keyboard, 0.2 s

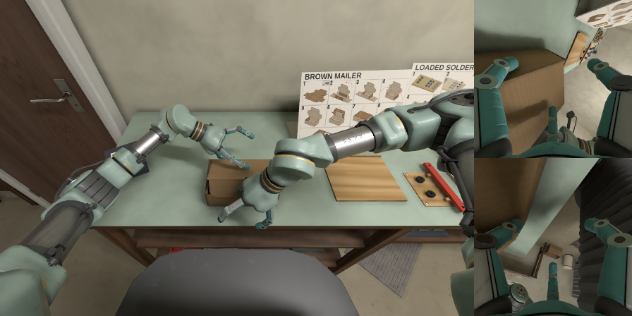R 11 512 255, -42 91 0, 1 0 -100, 108, tips 0 -61 147, 54 31 147, -54 31 147. L 18 501 455, 83 56 -5, 41 -54 73, 120, tips 0 67 147, 60 -32 147, -59 -34 147. Base. Head 0 49. Camera 1464, 0 75 66, 100 0 0

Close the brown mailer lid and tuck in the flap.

R> a1 r4 z5 thumb 0 -1 0 L> w2 k1 x1 index 0 -1 -1
